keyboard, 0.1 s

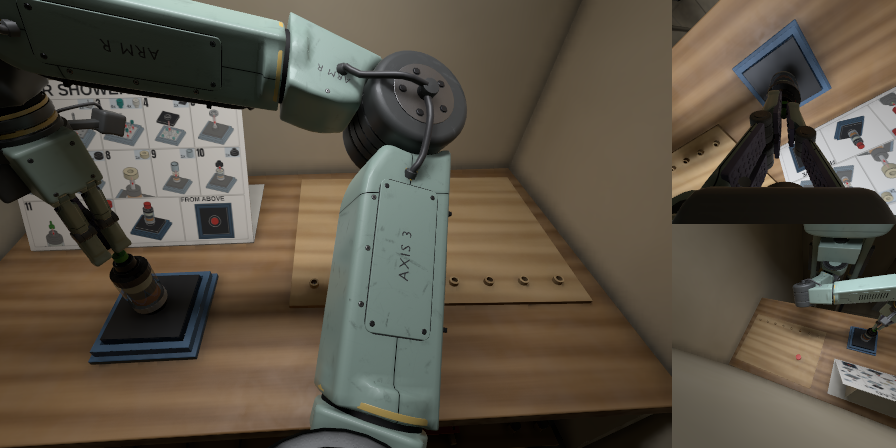R -283 285 269, 0 100 0, -85 0 52, 5. Base. Head -3 43. Camera 465, 0 69 73, 100 0 0

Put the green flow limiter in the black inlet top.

> f3 x5
